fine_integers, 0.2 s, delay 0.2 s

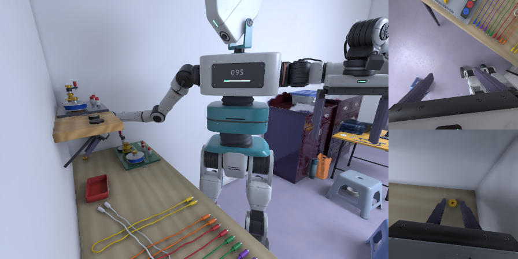R 126 -869 45, 48 -47 -74, -69 -72 0, 46. L 350 311 318, 0 0 -100, 0 -100 0, 128. Base. Camera 935 52 515, -91 -27 -32, -28 96 -3
12650,-86935,4496,25067,-10115,9660,4623,34971,31115,31834,31410,13,-4,12800,0,0,0

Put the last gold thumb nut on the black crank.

12943,-87030,4140,25059,-10127,9634,4623,34946,31116,31847,31415,10,0,12800,-1,0,-2
